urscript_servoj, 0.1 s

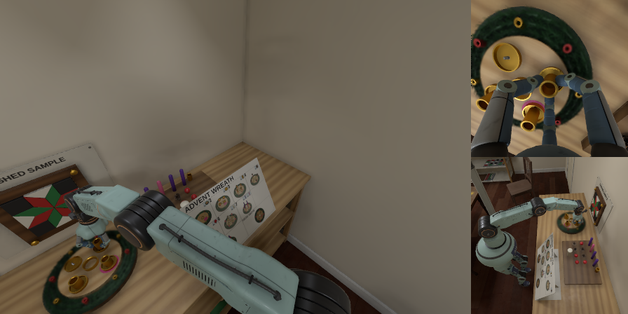R joints -19 71 38 9 57 108, 684 274 75, 11 20 -97, -5 -98 -20, 23, tips 0 -20 146, 17 9 145, -17 10 146. Torso joints 315. Base. Camera 30 148 782, 56 -57 -60, -71 -70 0
servoj([-0.3254, 1.2332, 0.6717, 0.1495, 0.9970, 1.8843])
rq_move(213)
set_thumb([0.000, -0.020, 0.146])
set_index([0.017, 0.009, 0.145])
set_middle([-0.017, 0.010, 0.146])
set_torso([0.315])
set_base([0.000, 0.000, 0.0000])

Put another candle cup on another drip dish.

servoj([-0.3241, 1.2337, 0.6730, 0.1502, 0.9938, 2.3298])
rq_move(241)
set_thumb([0.001, -0.010, 0.141])
set_index([0.001, 0.003, 0.138])
set_middle([-0.006, 0.005, 0.142])
set_base([0.000, 0.000, -0.0002])
